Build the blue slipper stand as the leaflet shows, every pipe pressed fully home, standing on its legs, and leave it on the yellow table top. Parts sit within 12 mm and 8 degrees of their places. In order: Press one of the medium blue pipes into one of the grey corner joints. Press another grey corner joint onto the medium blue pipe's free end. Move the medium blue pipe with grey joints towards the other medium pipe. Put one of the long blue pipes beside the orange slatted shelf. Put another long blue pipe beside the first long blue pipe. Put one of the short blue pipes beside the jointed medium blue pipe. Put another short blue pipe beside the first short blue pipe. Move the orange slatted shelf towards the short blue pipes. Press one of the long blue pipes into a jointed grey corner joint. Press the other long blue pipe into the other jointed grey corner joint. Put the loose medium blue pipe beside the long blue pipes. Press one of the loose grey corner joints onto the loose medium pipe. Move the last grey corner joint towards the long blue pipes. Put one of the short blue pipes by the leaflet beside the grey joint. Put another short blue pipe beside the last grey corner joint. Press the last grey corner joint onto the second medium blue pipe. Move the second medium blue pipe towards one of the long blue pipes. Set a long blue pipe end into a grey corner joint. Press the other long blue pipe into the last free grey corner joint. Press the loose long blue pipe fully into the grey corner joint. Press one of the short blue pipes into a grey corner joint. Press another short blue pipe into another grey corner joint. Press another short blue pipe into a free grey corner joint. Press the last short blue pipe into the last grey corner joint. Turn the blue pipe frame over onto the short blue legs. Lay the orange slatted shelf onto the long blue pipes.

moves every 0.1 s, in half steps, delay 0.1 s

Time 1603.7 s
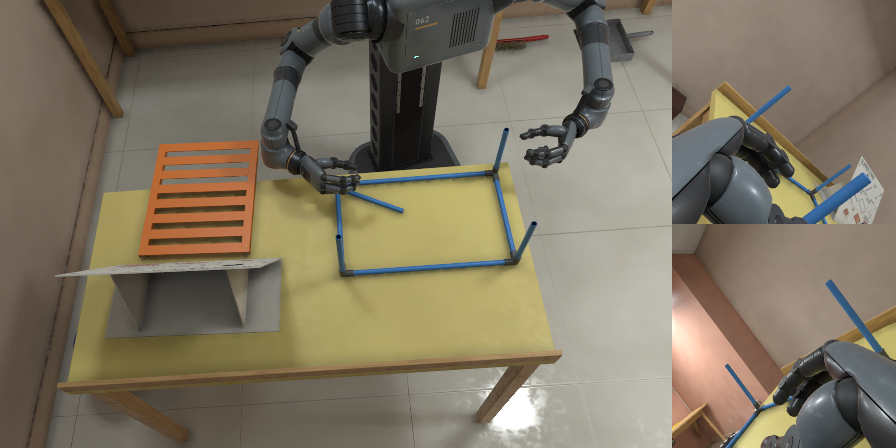C560 R497792456598517511515475404030t517524624i526570624m506569624r487540567e458787560 L605787468400499495495502600039t517481623i526425625m506425625r487460566e662776582

R507502493478472507500e480512444
R508502494476472506500e484512446
R507504495475472507500
R508502494476472508500
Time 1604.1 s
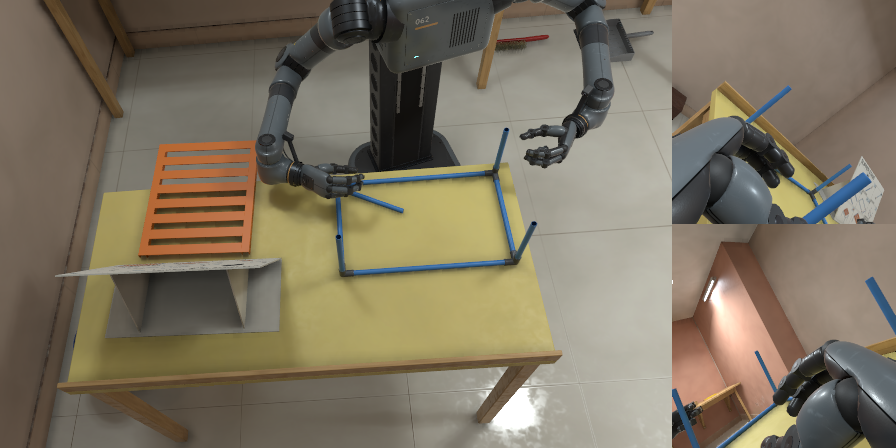C560 R498793455593526527536460416030t517524624i526570624m506569624r487540567e455790548 L605787468400499495495502600039t517481623i526425625m506425625r487460566e662776582

R508502494476474508500
R508502494476474508500
R507502495476472508500
R508502497476472508500
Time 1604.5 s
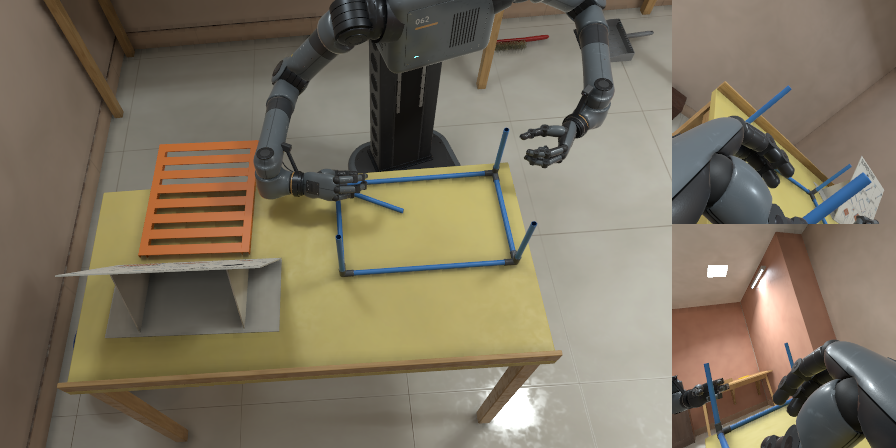C560 R499794454584537540554449433030t517524624i526570624m506569624r487540567e453791536 L605787468400499495495502600039t517481623i526425625m506425625r487460566e662776582

R510502495478472507500
R510502495478472507500
R508502497475474507500
R508502497475474507500
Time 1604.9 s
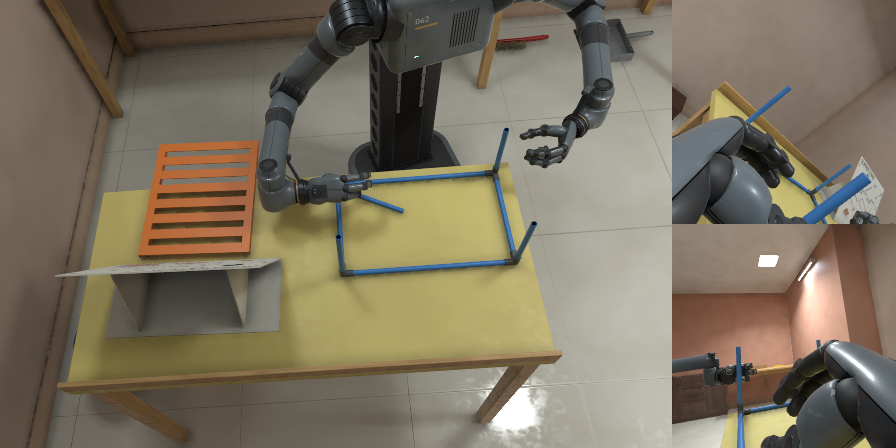C560 R500795454572549549569442456030t517524624i526570624m506569624r487540567e452791526 L605787468400499495495502600039t517481623i526425625m506425625r487460566e662776582

R508502497476472508500
R510502495476472508500e489484455
R510502495476472508500e478472459
R508502497475474507500e474466460
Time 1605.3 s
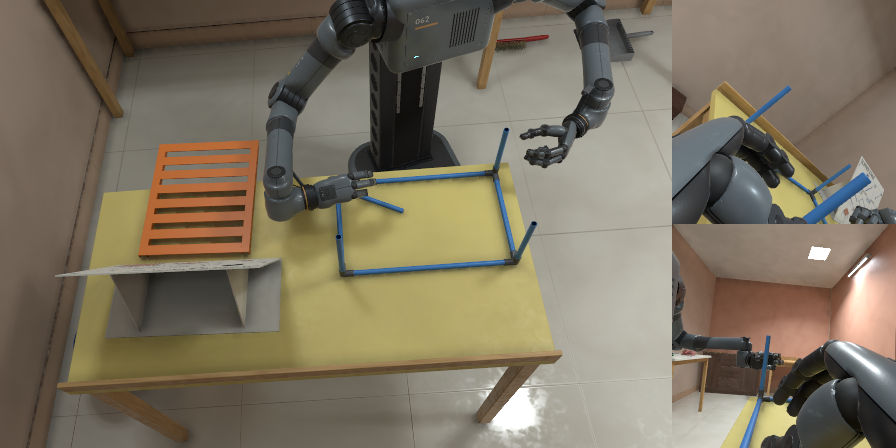C560 R502796453559562552578440482030t517524624i526570624m506569624r487540567e450788516 L605787468400499495495502600039t517481623i526425625m506425625r487460566e662776582

R510502498475474507500e477466463
R510500498476472508500e479466463
R510500498476472508500e482466463
R510502498475474507500e482464466
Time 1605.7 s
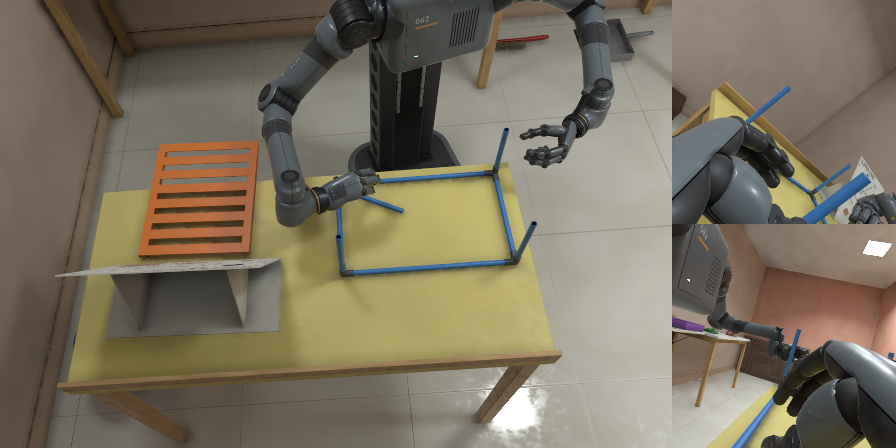C560 R503797452544574550583444510030t517524624i526570624m506569624r487540567e446780508 L605787468400499495495502600039t517481623i526425625m506425625r487460566e662776582

R508502500475474507500e483464468
R508502500475472507500e485464468
R508502500476472508500e488462468
R510502498476474508500e488462471
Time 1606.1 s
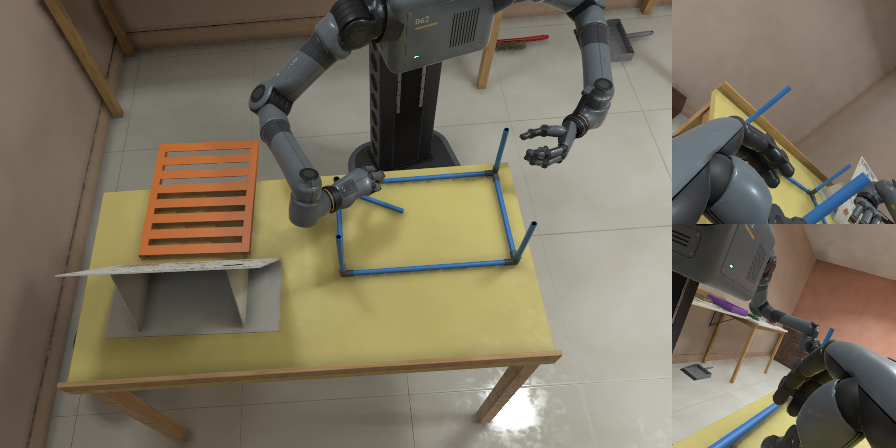C560 R504798452530585543580453536030t517524624i526570624m506569624r487540567e443772501 L605787468400499495495502600039t517481623i526425625m506425625r487460566e662776582

R508502500475474507500e490462472
R508502500476474506500e490462475
R508502500476474506500e493460475
R508504500475474507500e493462478
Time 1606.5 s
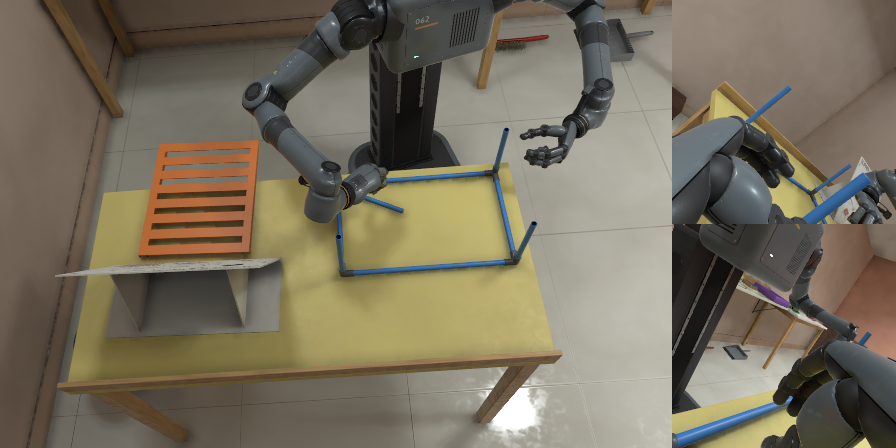C560 R505799451518593532573465559030t517524624i526570624m506569624r487540567e441764495 L605787468400499495495502600039t517481623i526425625m506425625r487460566e662776582

R507504501476472508500e495462479
R509504502476472508500
R508502500475474507500e498474485
R507502501475474507500e495464485
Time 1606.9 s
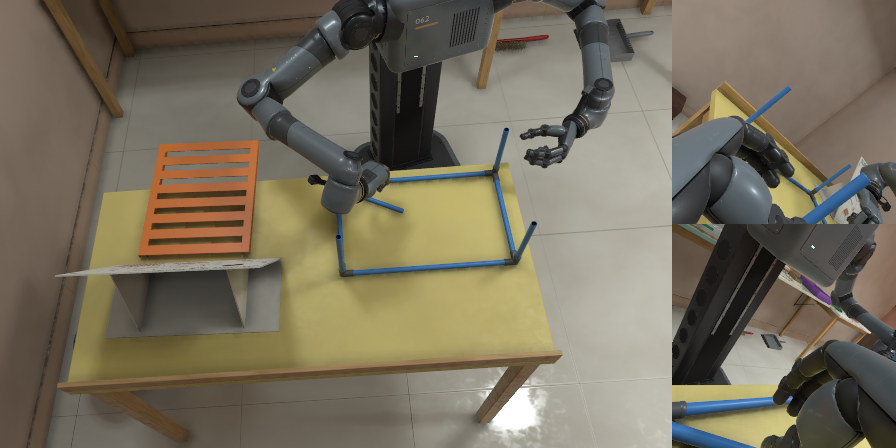C560 R507800451507598518560482578030t517524624i526570624m506569624r487540567e440758491 L605787468400499495495502600039t517481623i526425625m506425625r487460566e662776582

R506504503478476507500
R506504503482478505500
R504502501487486502500
hold
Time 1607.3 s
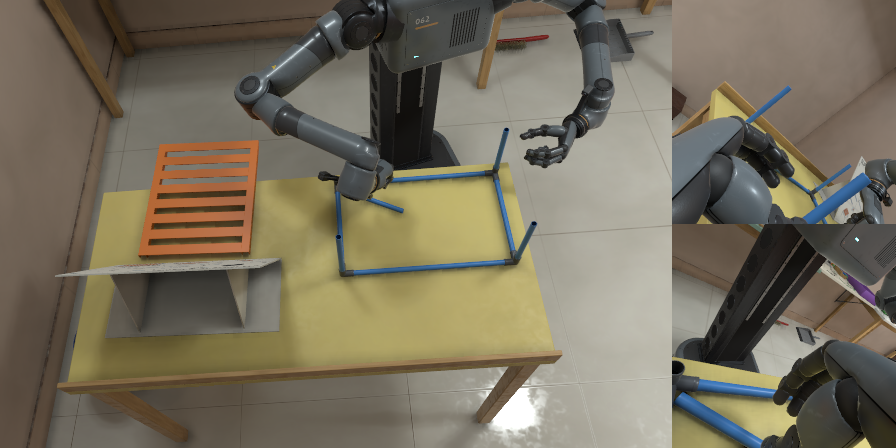C560 R508801451501600503546497589030t517524624i526570624m506569624r487540567e440754489 L605787468400499496495502600039t517481623i526425625m506425625r487460566e662776582

hold
R500500500499498501500
R501500499496494502500
R503500500
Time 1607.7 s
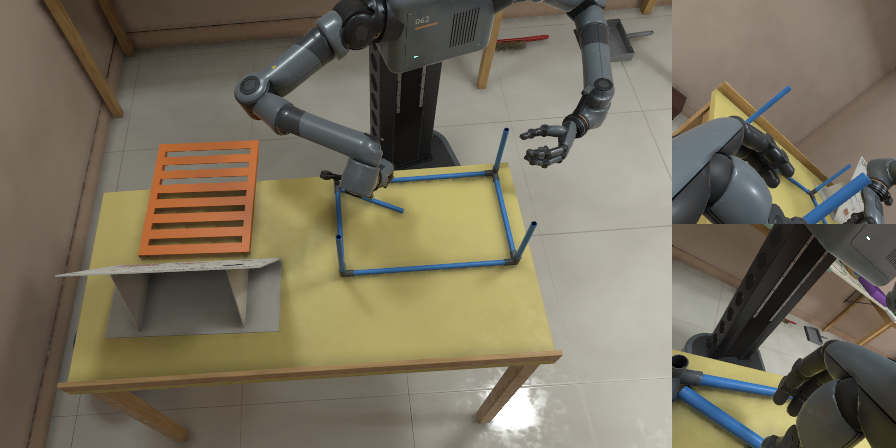C560 R508801450500600501544499590030t517524624i526570624m506569624r487540567e440754489 L605787468400499495495502600039t517481623i526425625m506425625r487460566e662776582

hold
hold
hold
R497506500
R494512500
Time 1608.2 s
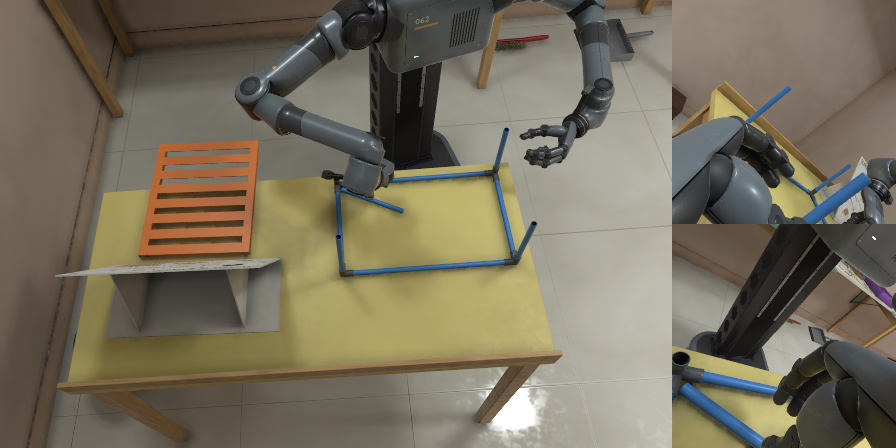C560 R508801450500600500543500590030t517524624i526570624m506569624r487540567e440755489 L605787468400499495495502600039t517481623i526425625m506425625r487460566e662776582

R494522500
R494528500
R494532500500502500500
R494530500
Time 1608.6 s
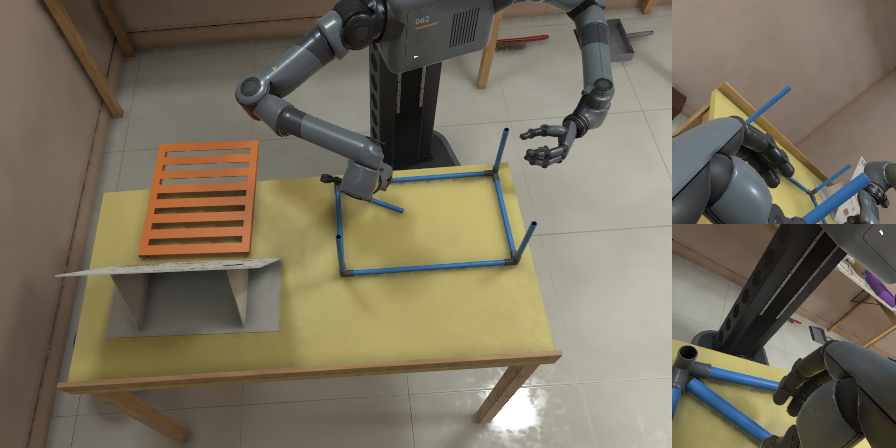C560 R507806450500600500543500590030t517524624i526570624m506569624r487540567e440756491 L605787468400499495495502600039t517481623i526425625m506425625r487460566e662776582

R497528500
R500528500
R500524500
R500520500
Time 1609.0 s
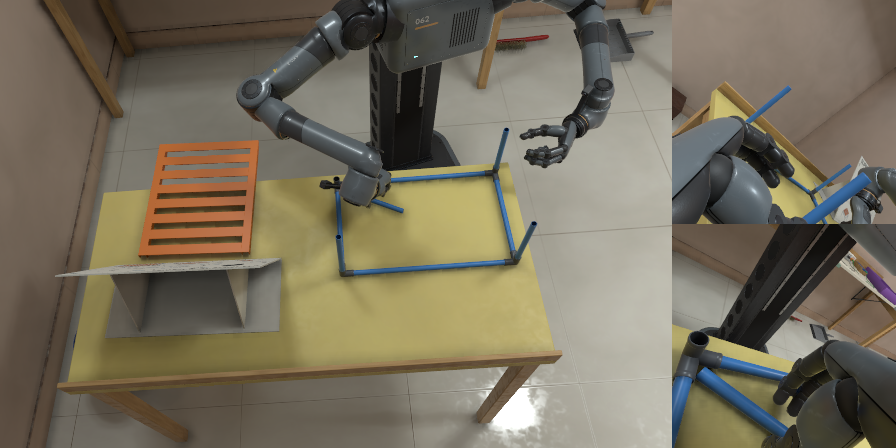C560 R506813450500600500544500590030t517524624i526570624m506569624r487540567e440759491 L605787468400499495495502600039t517481623i526425625m506425625r487460566e662776582

R500514500
R500510500
Rt500505500i500496500m500496500
R500510500
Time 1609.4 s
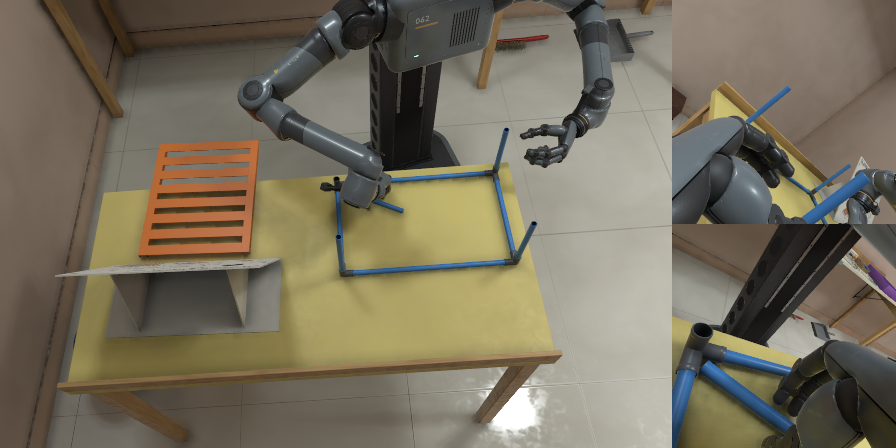C560 R506814450500600499544501590029t517524623i526570624m506569624r487540567e441759491 L605787468400499496495502600039t517481623i526425625m506425625r487460566e662776582

Rm500496500
Rt500506500i500496500m500496500
Ri500496500m500496500
Ri500496500m500496500
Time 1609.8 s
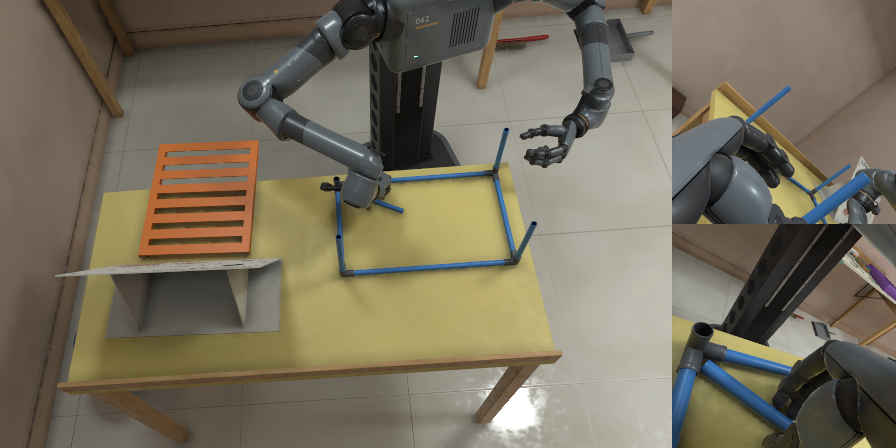C560 R506814450500600499544501590023t517525624i525566625m506564624r487540567e440759491 L605787468400499496495502600039t517481623i526425625m506425625r487460566e662776582

Rt500507499i500495500m500496500
Rt500508499i500496500m500496500
Ri500496500m500496500
Ri500495500m500495500
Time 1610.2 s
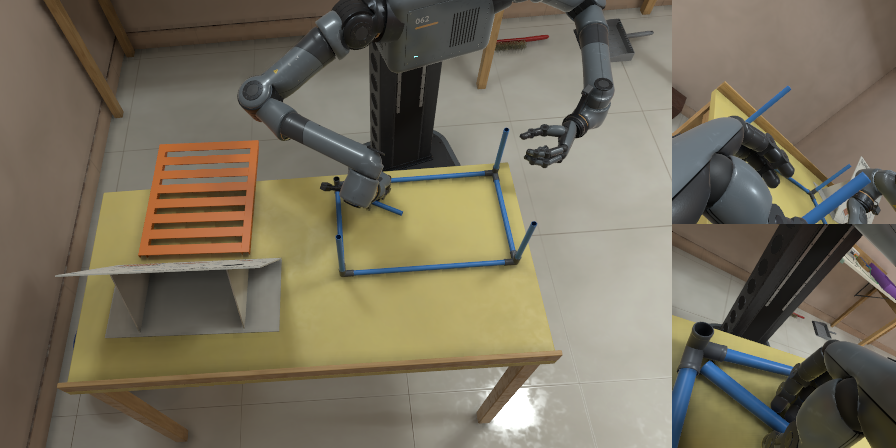C560 R506814450500600498544502590017t517527624i525561625m506559624r487540567e440759491 L605787468400499496495502600039t517481623i526425625m506425625r487460566e662776582

Rt500509499i500495500m500495500
Ri500495500m500495500
Rt500510499i500495500m500496500
Rt500508498i500499499m500499499
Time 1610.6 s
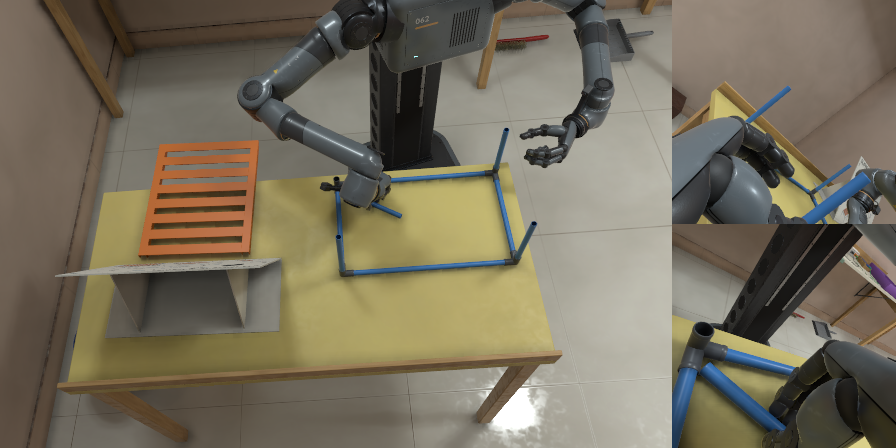C560 R506814450500600498544502590011t517527625i524555625m506554625r487540567e440759491 L605787468400499496495502600039t517481623i526425625m506425625r487460566e662776582

Rt501516496i500496498m500496498r500500498
Rt501523493i499493497m500493496r500500497
Rt502526492i499492497
Ri499491497m500492496r500500497
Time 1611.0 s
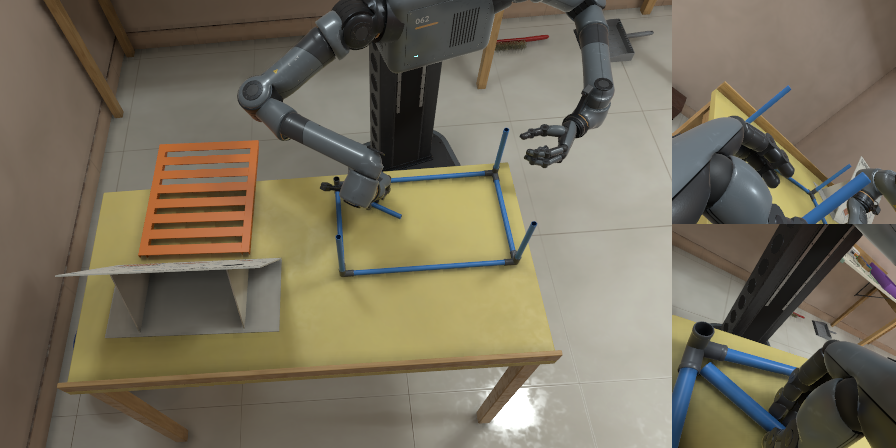C560 R506814450500600498544502590008t517529624i524554624m506552624r487540565e440759491 L605787468400499495495502600039t517481623i526425625m506425625r487460566e662776582

Rt502525492r500500497
Rr500500497
Rr500500497
R502508504
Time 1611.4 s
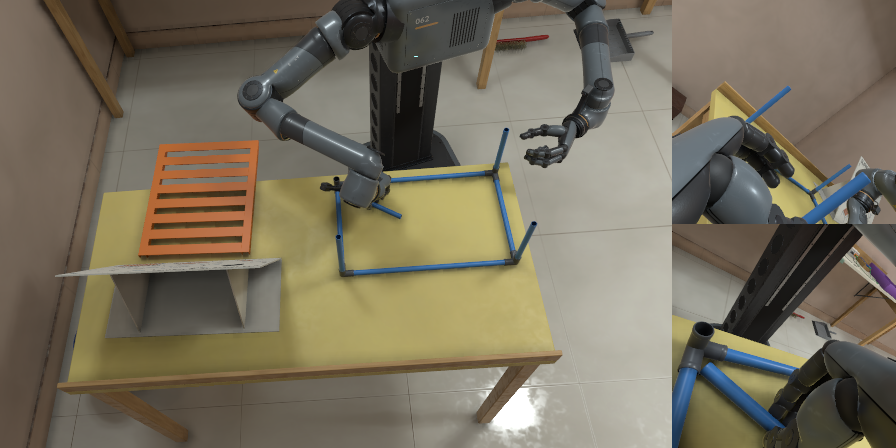C560 R506814450500600498544502590007t517529624i524554624m506552624r487540561e440759491 L605787468400499495495502600039t517481623i526425625m506425625r487460566e662776582

R502500504r500501497
R502492504
R499480501
R493476493501500501500r500501499
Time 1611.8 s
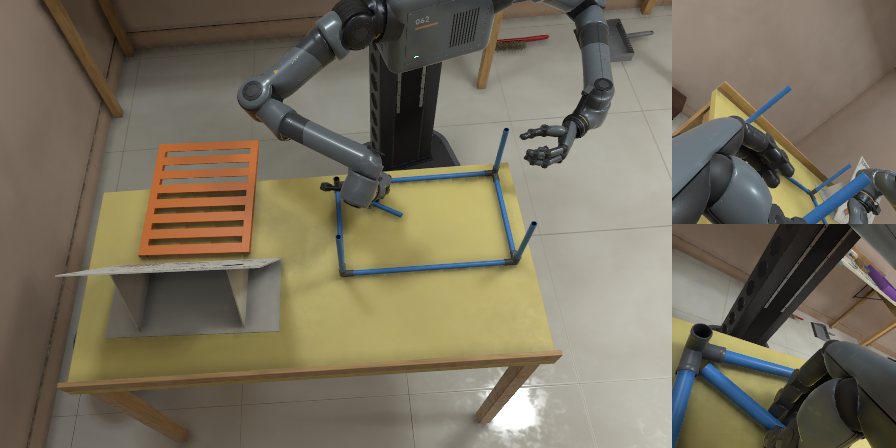C560 R506813450500600500544500590007t517530624i524554625m506553624r487541558e440758491 L605787468400499495495502600039t517481623i526425625m506425625r487460566e662776582

R484484485503500505500
R479492479505500510500
R476498476506500511500e507486480
R478504480505498510500e505478480
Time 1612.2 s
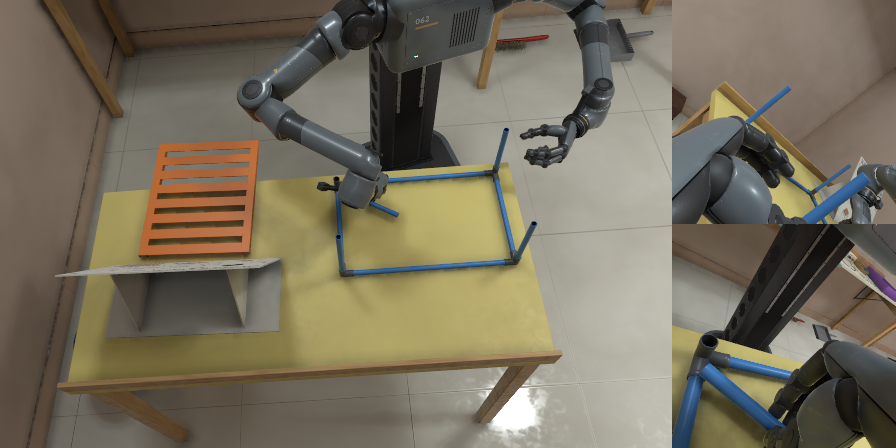C560 R502810447495600502544500590007t517530624i524554625m506553624r487542557e441756488 L605787468400499495495502600039t517481623i526425625m506425625r487460566e662776582

R485508487e504484487
R493508493500500503500e501494496
R499508499e500500500
R500506500
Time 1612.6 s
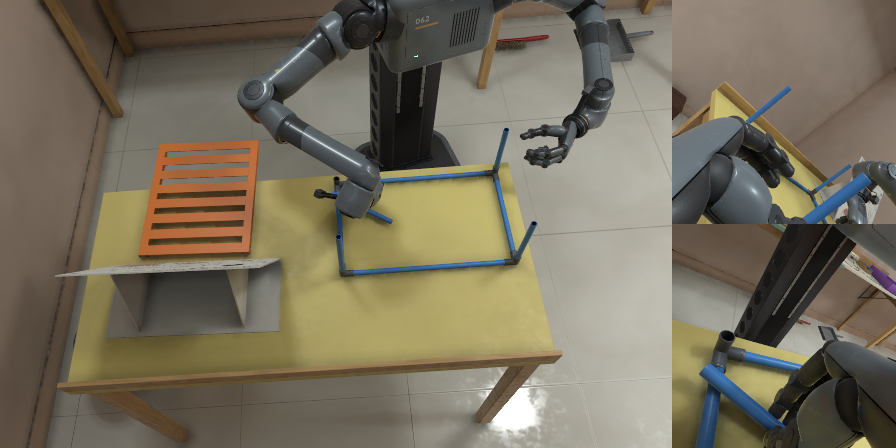C560 R499811445492600504543500590007t517530624i524554625m506553624r487542557e442754486 L605787468400499495495502600039t517481623i526425625m506425625r487460566e662776582

hold
Rt502512497i500495498m500495498
Rt500499500i500499500m500499500
Ri500501500m500501500
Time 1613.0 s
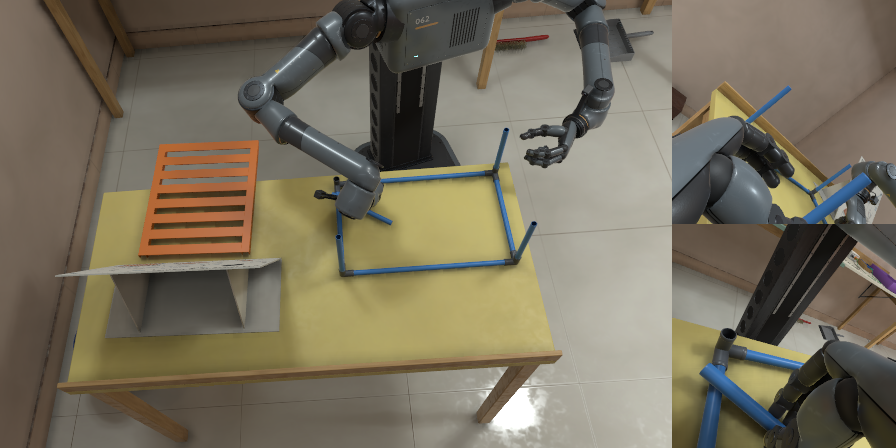C560 R499812444491600504543500590008t517530624i524555625m506553625r487542557e442754486 L605787468400499495495502600039t517481623i526425625m506425625r487460566e662776582

Rt500499500i500502500m500502500
Rt500499500i500503500m500503500
Rt500498500i500503500m500503500
Rt500495499i501508500m500509500r500499503
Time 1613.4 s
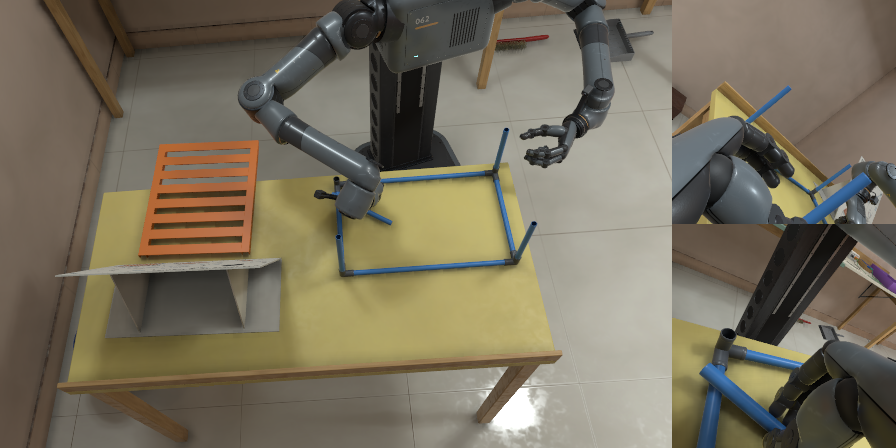C560 R499812444492600504543500590012t517528625i524557625m506556625r487542557e442754486 L605787468400499495495502600039t517481623i526425625m506425625r487460566e662776582

Rt500498499r500499505
Rt500502499r500499505
Rt500504500r500499506
R500502500
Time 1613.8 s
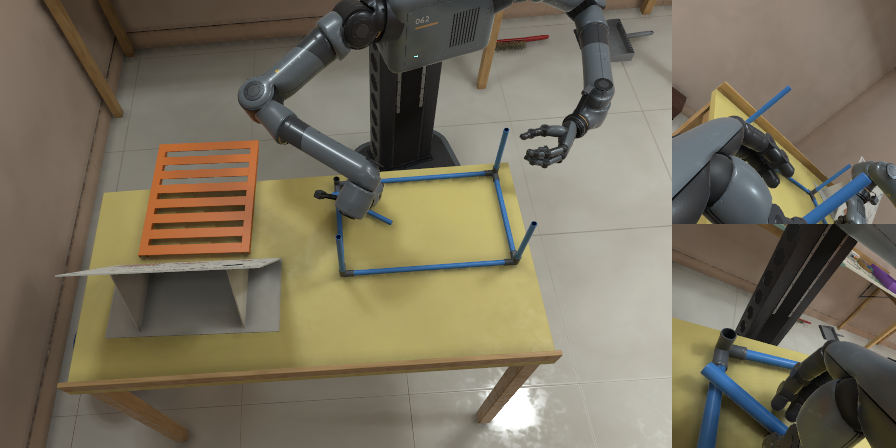C560 R499812445491600504543500590022t517526624i525564625m506564625r487541562e442754486 L605787468400499495495502600039t517481623i526425625m506425625r487460566e662776582

R500504500t500502500r500500503
R500506500r500500502
hold
hold
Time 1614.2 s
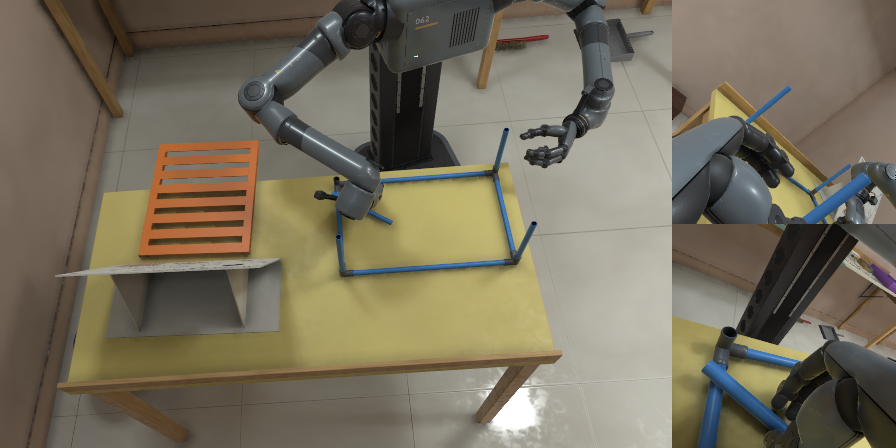C560 R499812444492600504543500590019t517529624i525565625m506564625r487540566e442755486 L605787468400499495495502600039t517481623i526425625m506425625r487460566e662776582

Rt500503500i500496500m500497500
Rt500506500i499494500m500495500
Ri499494500m500494500
Rt500505500i499494500m500494500
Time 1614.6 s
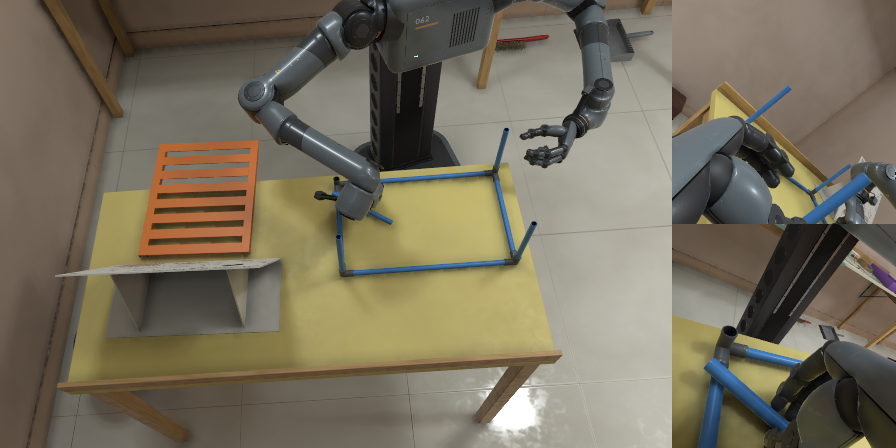C560 R499812444492600504543500590012t517532624i525561625m506561625r487540567e442755486 L605787468400499495495502600039t517481623i526425625m506425625r487460566e662776582

Rt500500499i500499500m500494500
Rt500505499i500496499m500498499
Rt501514496i499493497m500496497r500500498
Rt502522493i499490496m500494496r500500497
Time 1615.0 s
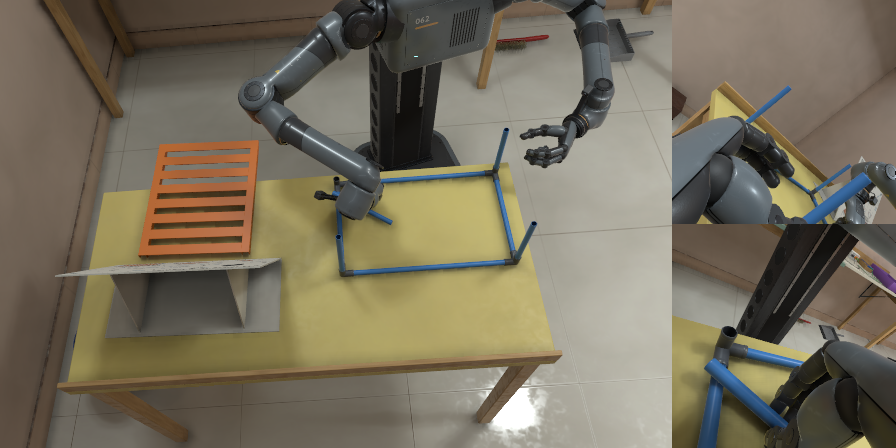C560 R499812444491600504543500590010t517532624i525559625m506557625r487540567e442755486 L605787468400499495495502600039t517481623i526425625m506425625r487460566e662776582

Rt503522492i499489496m500492496
Rm500490495r500500497
Ri499489496r500500497
Rr500500497
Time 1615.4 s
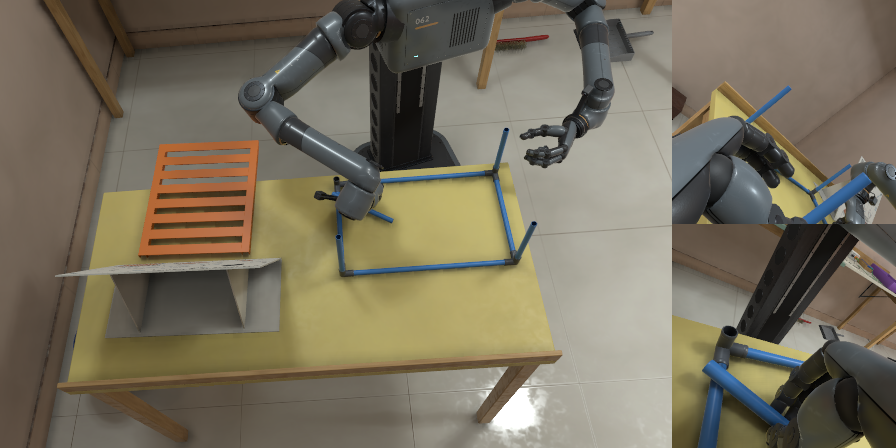C560 R499812444491600504543500590008t516534624i525559625m506558625r487540563e442755486 L605787468400499495495502600039t517481623i526425625m506425625r487460566e662776582

Rr500500497
R500498500
R500494500r500501497
R499486501
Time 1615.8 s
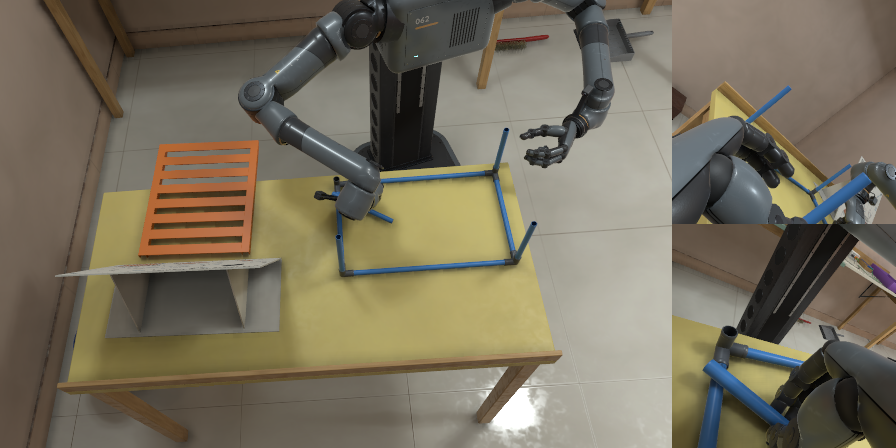C560 R499812444492600504543500590008t516534624i525558625m506558624r487540560e442755486 L605787468400499495495502600039t517481623i526425625m506425625r487460566e662776582

R499476501500502500500
R499468504501506499500m500491496r500501499
R496462510501512496500
R492460515503518494500
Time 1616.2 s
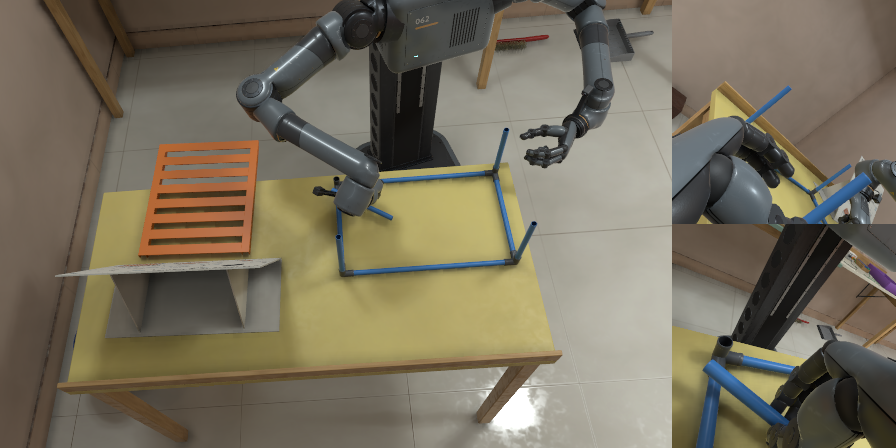C560 R499807445492600504546500589008t516534624i525558625m506558624r487542557e440751488 L605787468400499495495502600039t517481623i526425625m506425625r487460566e662776582

R488462519504526493500
R486466522505532488500e470442540
R486468525505534488500e469428547
R486468525505536488500e476424551
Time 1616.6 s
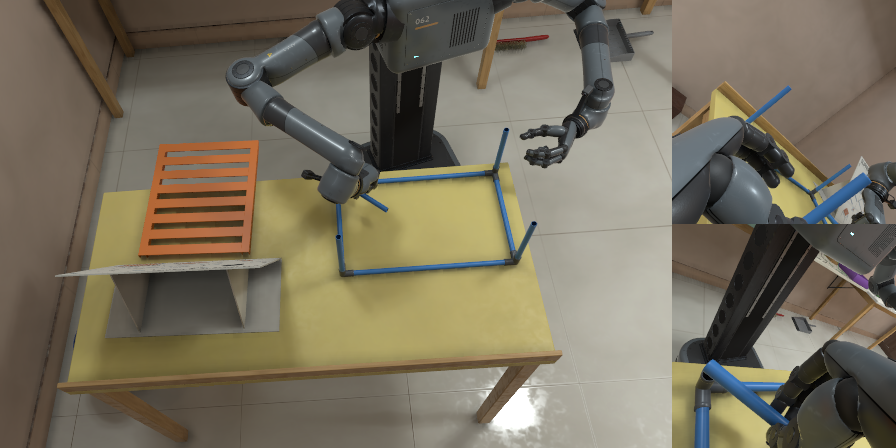C560 R497799450500600507563494577008t516534624i525559625m506558625r487542557e433739496 L605787468400499496496502600039t517481623i526425625m506425625r487460566e662776582

R487470523504534490500
R488474522504530490500e487444547
R493476523504528490500e485494553
R489472525505532488500
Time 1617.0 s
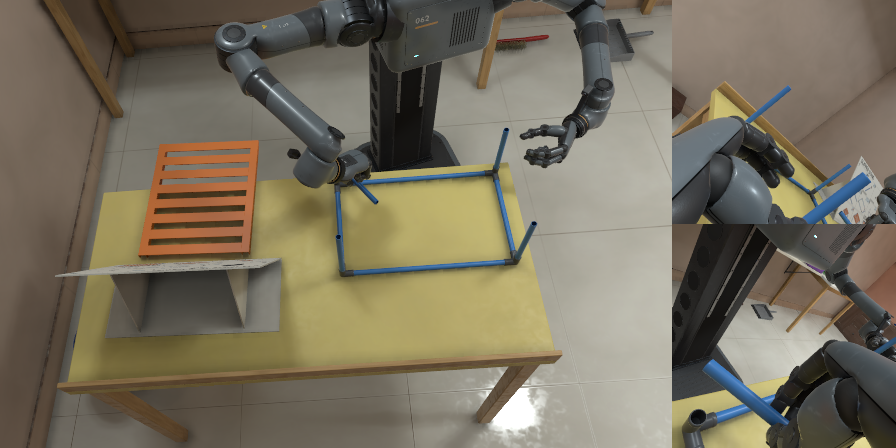C560 R495793455510599509579487560008t516534624i525558625m506558625r487542557e430728508 L605787468400499496496502600039t517481623i526425625m506425625r487460566e662776582

R483468525505536488500
R482466527504534490500
R483470525506534490500
R487476521511532488500e498530565
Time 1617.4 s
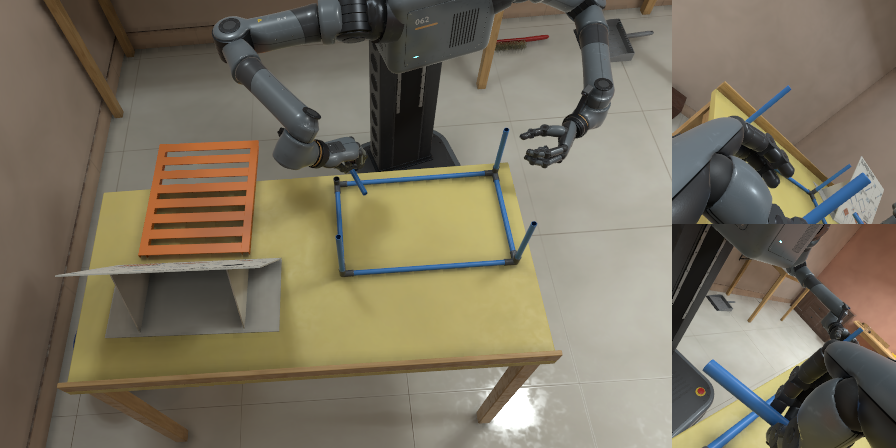C560 R493786460520598507590478538008t516534624i525559625m506558625r487542557e426741526 L605787468400499496496502600039t517481623i526425625m506425625r487460566e662776582

R490482515513530488500e503522548
R491488508516526485500e504526538
R489494503520524483500e507540528
R490496499522524482500e508538521
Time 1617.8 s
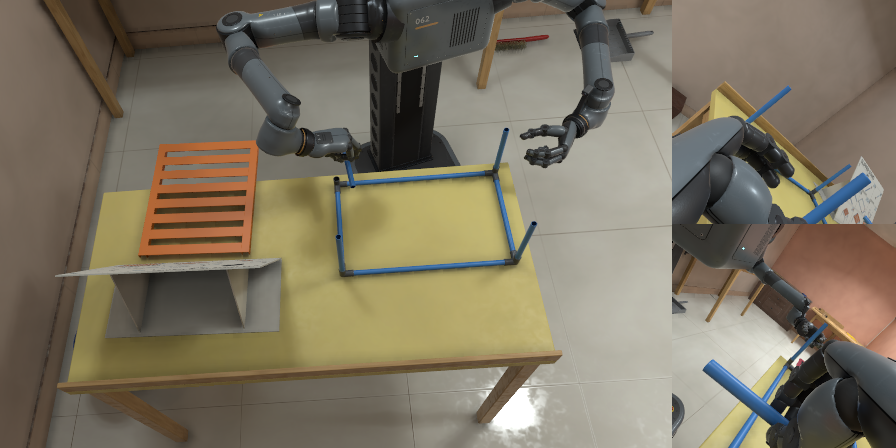C560 R491782463532594512593466514008t516534624i525558625m506558625r487542557e427747535 L605787468400499496496502600039t517481623i526425625m506425625r487460566e662776582

R491498498523522480500
R490500499524522482500
R490498499523524483500e511534523
R492498500522524482500e516542525
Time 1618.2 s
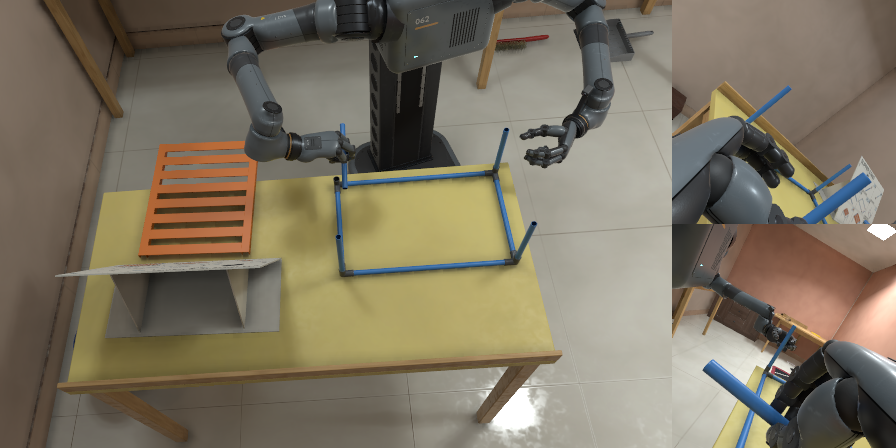C560 R489781463547586521588453491008t516534624i525558625m506558625r487542557e429753539 L605787468400499495495502600039t517481623i526425625m506425625r487460566e662776582

R492500500522522482500e516538525
R492500500522522482500e517536526
R492500500523522480500e521542527
R492498500524522482500e526546528
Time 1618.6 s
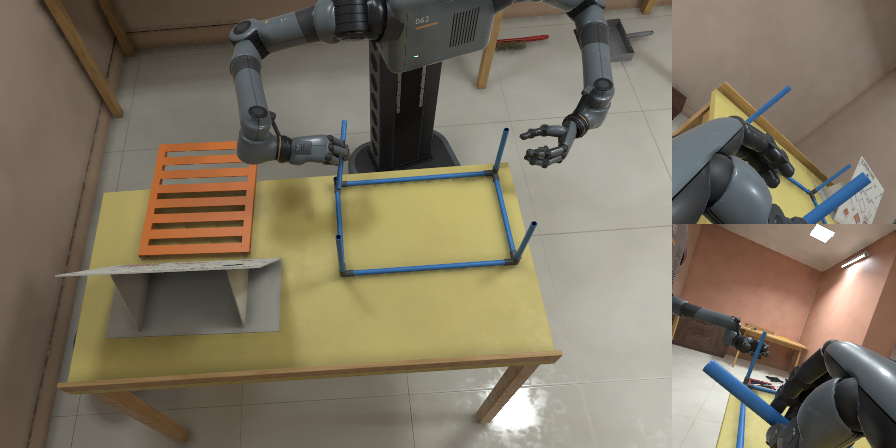C560 R488781463562574524578445468008t516534624i525559625m506558625r487542557e433762545 L605787468400499495495502600039t517481623i526425625m506425625r487460566e662776582

R492500500523524483500
R492500500522524482500e525528533
R492500503522522482500e529534534
R492498503522522482500e533538532
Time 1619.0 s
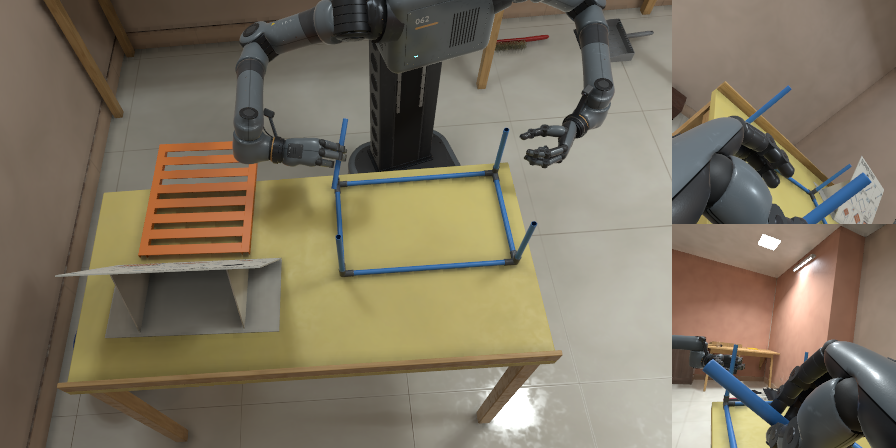C560 R487780463576560524562443446008t516534624i525558625m506558625r487542557e439769551 L605787468400499496495502600039t517481623i526425625m506425625r487460566e662776582

R492500503522524482500e537536533
R492500503523524480500e534526533
R493500502523522480500e530518535
R492500503523522483500e534520533
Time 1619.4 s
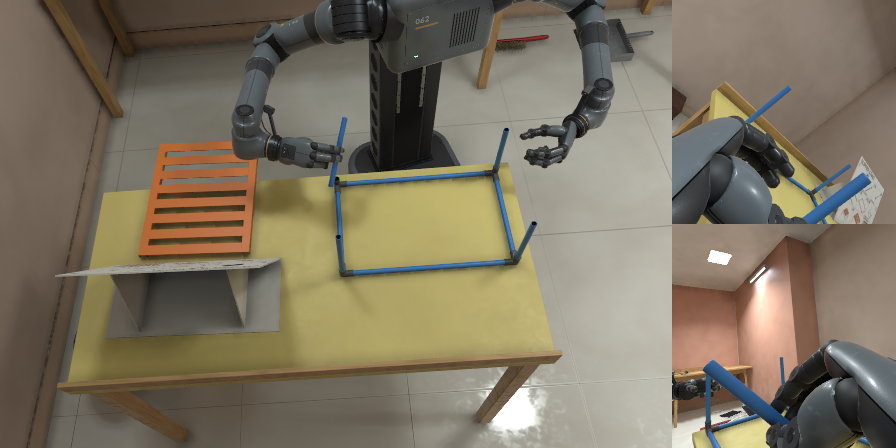C560 R486779464587545519544447427008t516534624i525559625m506558625r487542557e446775559 L605787468400499496496502600039t517481623i526425625m506425625r487460566e662776582

R492500503523524483500e543526533
R493498505522524482500e547526534
R495500503522522482500e540516533
R495500503522522482500e537508533
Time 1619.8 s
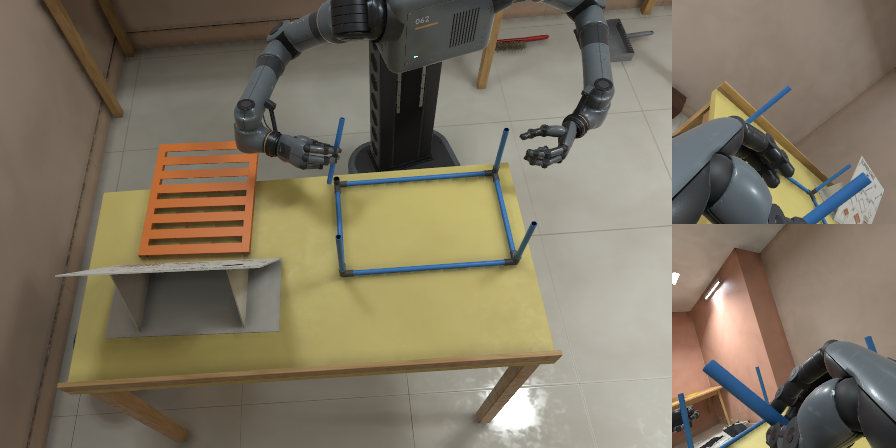C560 R484779464595531510523456413008t516534624i525559625m506558625r487542557e455780566 L605787468400499496495502600039t517481623i526425625m506425625r487460566e662776582

R492500503522522482500e544512534
R493498505522524482500t504520493i499488496r500501499e543506536
R495500503523524480500e542500537
R495500503523524480500e539496535
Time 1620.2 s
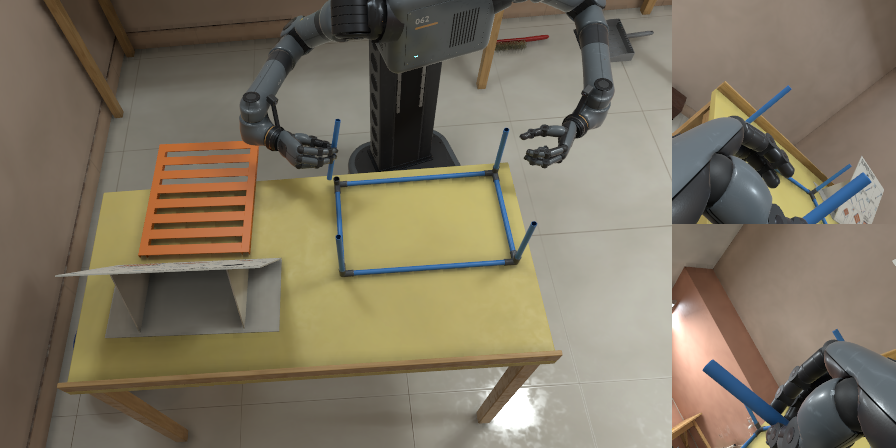C560 R483778464599517497502470405008t517534624i525559625m506558625r486543557e464781574 L605787468400499496496502600039t517481623i526425625m506425625r487460566e662776582

R493498505522522482500
R495500506522522485500
R496504504519520485500
R497510503515516486500
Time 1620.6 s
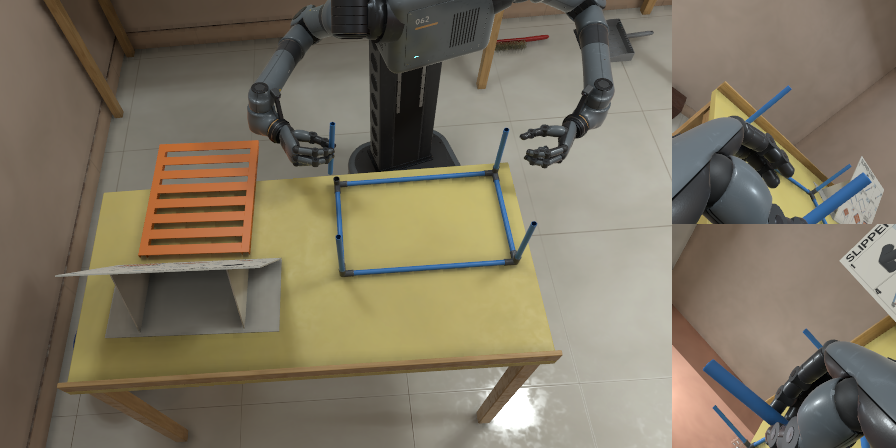C560 R482778464598506482483487402008t517534624i525558625m506558624r486543556e470777582 L605787468400499496495502600039t517481623i526425625m506425625r487460566e662776582

R499516501511512491500
R500520500507506495500
R500518500
R500514500
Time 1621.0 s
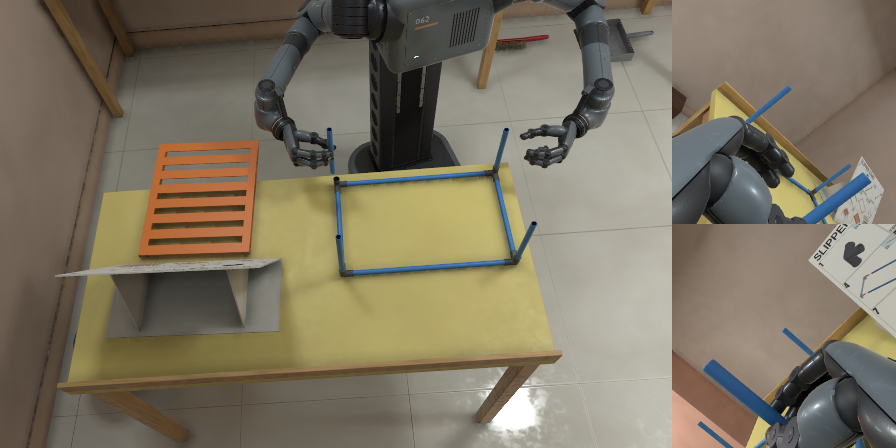C560 R482781464597501475475495403008t517534624i525558625m506558624r486543556e472776584 L605787468400499495495502600039t517481623i526425625m506425625r487460566e662776582

R500510500
hold
hold
hold
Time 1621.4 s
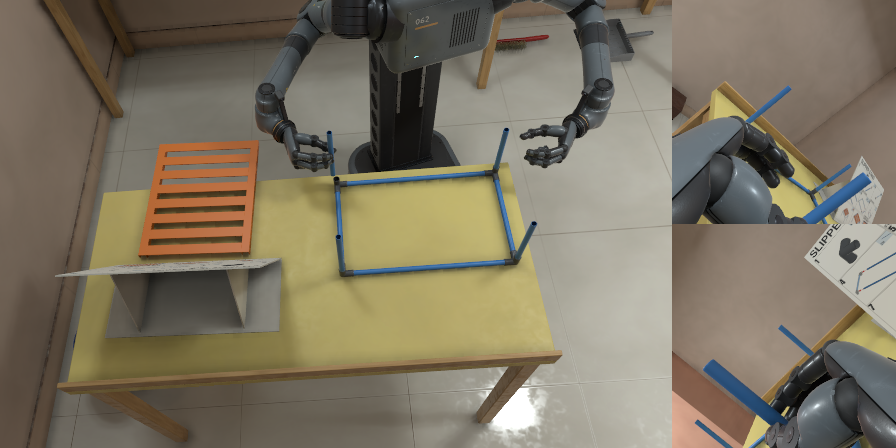C560 R482783464597501476476495403008t517534624i525558625m506558624r486543556e473777583 L605787468400499495495502600039t517481623i526425625m506425625r487460566e662776582

R503500497501500501500
R507502495503500503500
R512504495506500505500
R514506494506500508500
R512506492506500508500
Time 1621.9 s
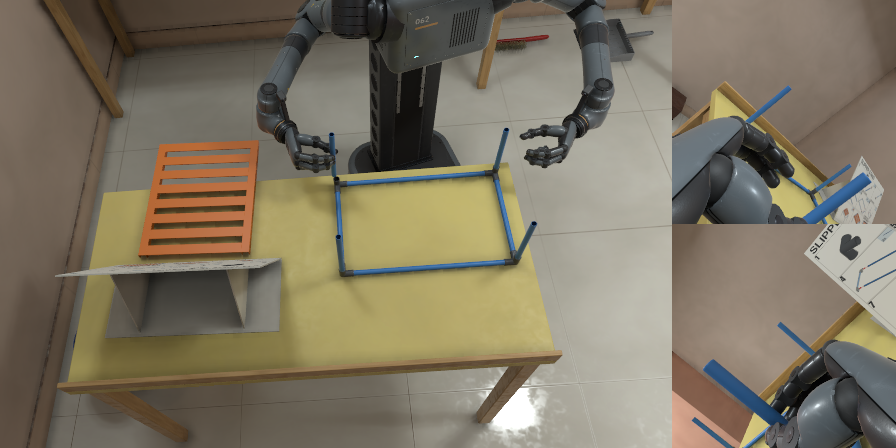C560 R484783464597505476476497403008t517534624i525558625m506558624r486543556e471775584 L605787468400499495495502600039t517481623i526425625m506425625r487460566e662776582

R509508492508500509500
R508506494509500508500
R504502496506500505500
R501502499
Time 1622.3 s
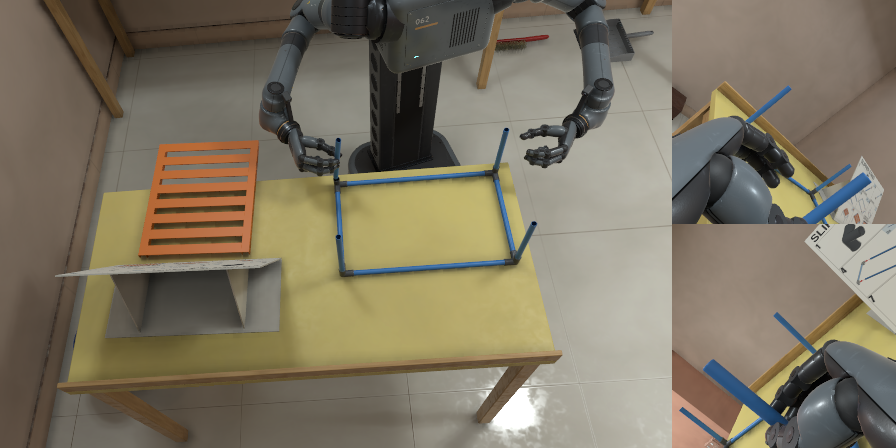C560 R486785462596512476476501403008t517534624i525558625m506558624r486543556e467772584 L605787468400499495495502600039t517481623i526425625m506425625r487460566e662776582

hold
hold
hold
R500502500501500501500
R501506499
